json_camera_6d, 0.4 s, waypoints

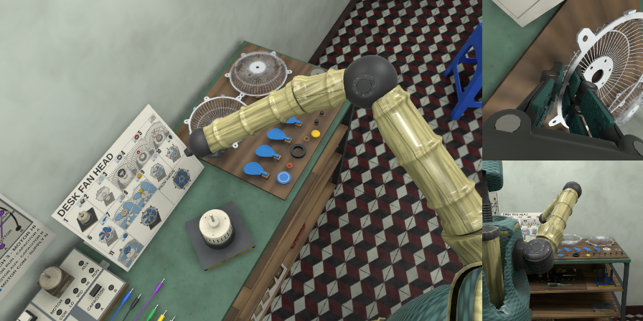R -79 -45 1378, 12 3 99, 0 -100 3, 11. Base. Camera 1201, -11 -51 -85
{"arm": {"position": [-0.079, -0.045, 1.378], "rotation": [-0.993, 0.004, 0.121, -0.001, -1.000, 0.026], "gripper": 0.011}, "base": [0.000, 0.000, 0.000]}

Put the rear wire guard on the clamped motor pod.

{"arm": {"position": [-0.099, 0.010, 1.225], "rotation": [-0.926, -0.258, 0.276, 0.259, -0.965, -0.035], "gripper": 0.000}, "base": [0.000, 0.000, 0.001]}
